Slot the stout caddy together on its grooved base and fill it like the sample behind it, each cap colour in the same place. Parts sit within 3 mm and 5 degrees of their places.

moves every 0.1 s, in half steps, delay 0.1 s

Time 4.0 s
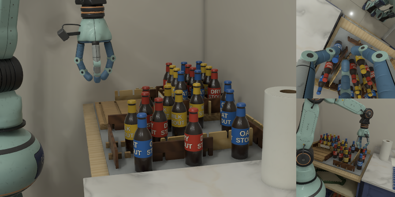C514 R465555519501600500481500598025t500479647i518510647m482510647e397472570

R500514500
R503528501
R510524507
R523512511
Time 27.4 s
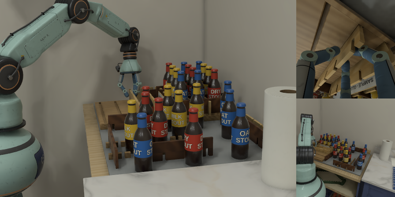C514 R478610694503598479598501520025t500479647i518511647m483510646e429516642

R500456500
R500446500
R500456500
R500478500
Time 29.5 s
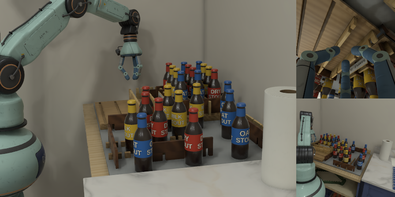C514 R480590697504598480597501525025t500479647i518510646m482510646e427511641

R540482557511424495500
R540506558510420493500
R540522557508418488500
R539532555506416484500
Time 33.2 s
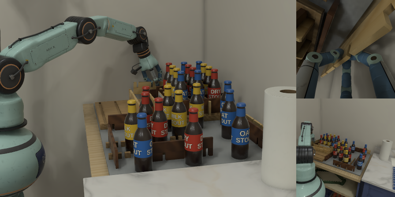C514 R505606731535592517482489598003t500488645i505506643m494506643e433536652

R478440490
R481452491t500525483i482481482
R489470494t500526483i481480481m519483483
R496488497t500526482i481479480m520482482
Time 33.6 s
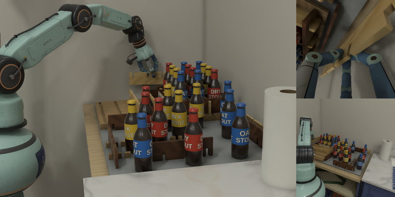C514 R501595729535592517482489598003t500488645i505506643m494506643e430525649

R500498500
Rt500525483m519482482
Ri481479481m518483483
R497492499
R491476495
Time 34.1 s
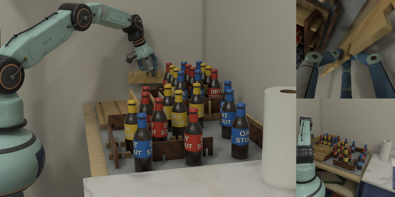C514 R501594729535592517482489598002t500488645i505506643m494505643e429524648

R483454492i483479482m517483484
R474434488
R468414484
R459394479
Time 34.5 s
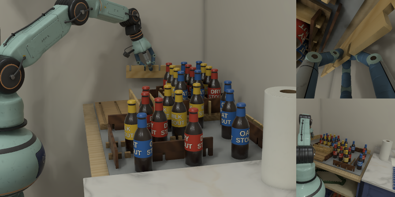C514 R498585727535592517482489598002t500488645i505506643m494505643e427517646

R454390473499506503500i484478482m516483485
R449394462499520507500
R451416452497536512500
R457436445495548513500
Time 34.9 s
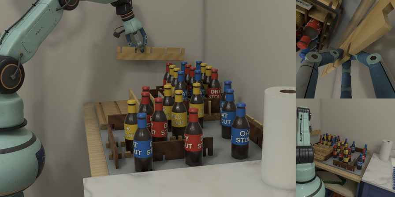C514 R488563721534593515489488599002t500487645i505505643m494505643e420503639

R463458444495554513500t500526482i485478483m515483486
R467474443495556513500
R469484442492558512500
R471492443491558509500
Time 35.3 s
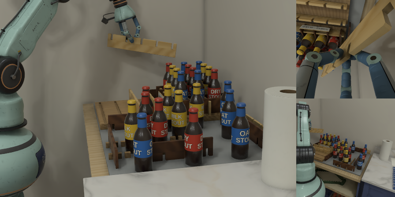C514 R479552708527596501527492596002t500487645i506505643m494505643e416497634

R473498442489558505500i486477483m513483487
R472504440488558503500
R472510440487558501500
R473518442487558500500
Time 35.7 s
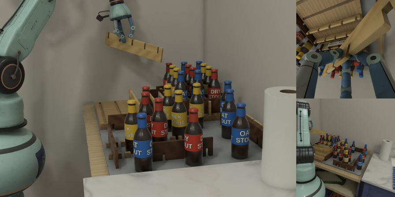C514 R473551695520597484565499576002t500487645i506505643m494505643e415494632

R474530444486556498500t500527481
R475544446486556493500
R479566455486550493500i487476483m512483488
R483594464486542493500
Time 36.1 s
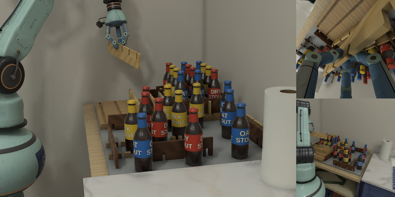C514 R467558682512594468591503542002t500487645i506505643m494505643e414491629

R490614478491528495500
R496624491496512497500t500528480m512482488
R498620496
R500608500500500500500
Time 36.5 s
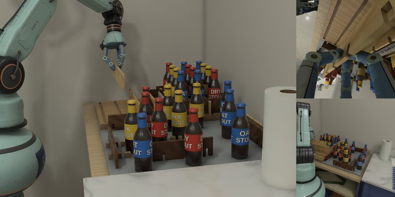C514 R464581677507591460598502521002t500487645i506505643m494505643e417495633

R500588500
R500562500m510482488
R498536501
R500514500i488477484
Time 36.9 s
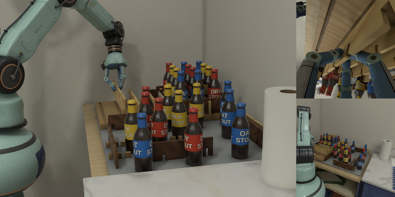C514 R464601677507591459598502521002t500487645i506505643m494505643e420502637

hold
R500500500
Rm509481488
R500506500501502497500
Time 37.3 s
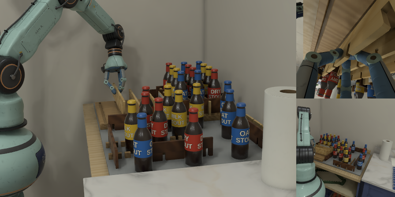C514 R464603677507591460598502521002t500487645i506505643m494505643e420502638

R500514500502504495500
R500520500502504495500
R500522500
R500520500t500529479i488477485m508480489
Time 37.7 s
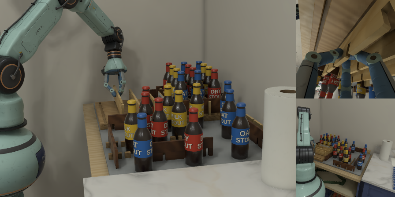C514 R464606677509592461598499519002t500487645i506505643m494505643e420503638

R499510498
R500504496
hold
R501502497
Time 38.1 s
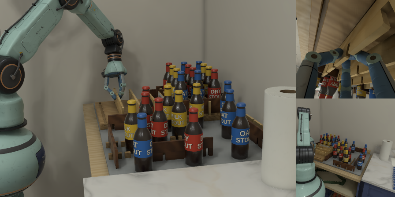C514 R464608676509592461598499519002t500487645i506504643m494505643e421504639

R500504500497500499500
R498506501
R499508503496500500500
R499508503i489478485m508480489
